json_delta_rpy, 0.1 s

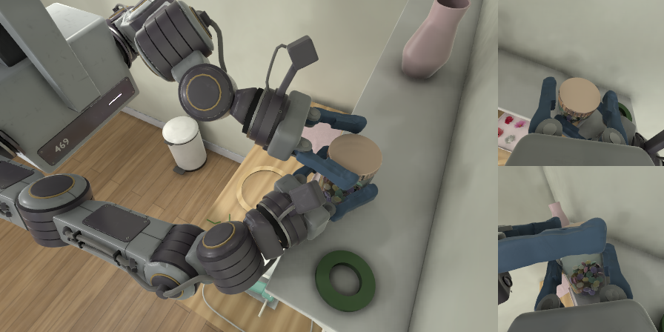R 635 23 1473, 42 91 0, 91 -42 0, 60. L 630 26 1518, 95 19 -26, 19 -98 0, 70. Base. Camera 639 -200 1787, -32 46 -83, 87 50 -6

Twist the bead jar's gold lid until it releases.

{"right": {"grip": 0.71}, "left": {"position": {"x": 0.6, "y": 0.1, "z": 0.5}, "rotation": {"roll": 0.0, "pitch": 0.0, "yaw": -3.7}, "grip": 1.00}}
